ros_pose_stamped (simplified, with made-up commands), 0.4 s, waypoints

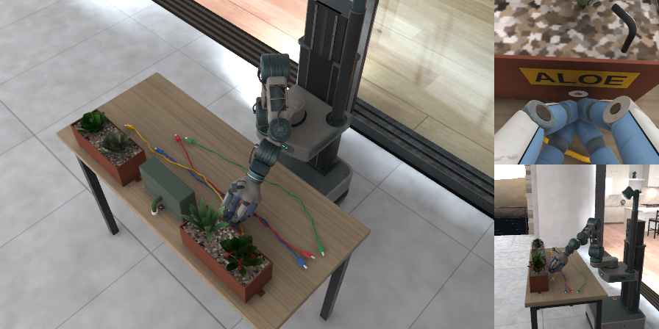R 630 266 57, 68 4 -73, -48 -74 -48, 0, tips 0 -8 160, 11 0 160, 0 10 157, -12 0 160. Camera 1174 915 1415, -43 -45 -78, -72 70 -1
pose: {position: {x: 0.6295, y: 0.2659, z: 0.0570}, orientation: {x: -0.871, y: 0.329, z: -0.333, w: 0.147}}
gripper: {position: 0.0000}
thumb: {thumb_x: 0.0000, thumb_y: -0.0079, thumb_z: 0.1602}
index: {index_x: 0.0112, index_y: 0.0000, index_z: 0.1599}
middle: {middle_x: 0.0000, middle_y: 0.0104, middle_z: 0.1573}
ring: {ring_x: -0.0117, ring_y: 0.0000, ring_z: 0.1596}

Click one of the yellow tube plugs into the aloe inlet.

pose: {position: {x: 0.6399, y: 0.2659, z: 0.0589}, orientation: {x: -0.871, y: 0.329, z: -0.334, w: 0.148}}
thumb: {thumb_x: 0.0000, thumb_y: -0.0028, thumb_z: 0.1562}
index: {index_x: 0.0012, index_y: 0.0000, index_z: 0.1550}
middle: {middle_x: 0.0000, middle_y: 0.0072, middle_z: 0.1560}
ring: {ring_x: -0.0036, ring_y: 0.0000, ring_z: 0.1555}
